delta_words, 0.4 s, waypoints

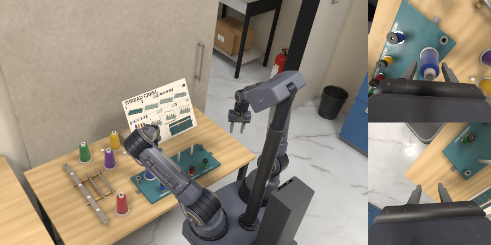R 359 1256 1453, 0 100 -1, -100 0 3, 43. L -80 1346 1259, -1 100 0, -93 -1 37, 64. Base. Camera 1436, 4 64 77, 100 -7 0

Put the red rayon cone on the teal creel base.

R right 0 L left 4 up 50 near 6 open 21 B500500500
